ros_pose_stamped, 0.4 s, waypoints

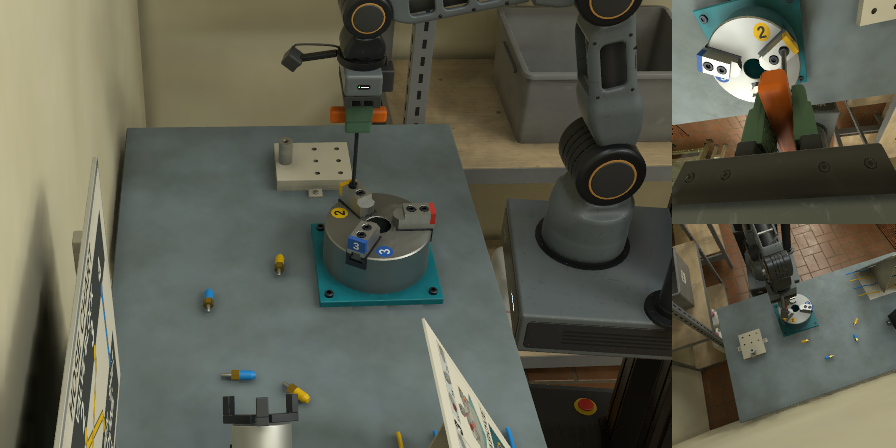R 452 67 238, 0 0 -100, 12 -99 0, 17. Base. Camera 469 1470 1162, 0 -78 -63, -100 -4 5
pose: {position: {x: 0.4524, y: 0.0673, z: 0.2377}, orientation: {x: 0.998, y: 0.061, z: -0.002, w: 0.001}}
gripper: {position: 0.0174}
base: {forward: 0.0000, left: 0.0000, turn_left: 0.000}

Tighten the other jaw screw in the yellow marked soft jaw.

pose: {position: {x: 0.4516, y: 0.0665, z: 0.2375}, orientation: {x: 0.920, y: -0.392, z: 0.000, w: -0.002}}
gripper: {position: 0.0002}
base: {forward: 0.0001, left: 0.0000, turn_left: 0.000}
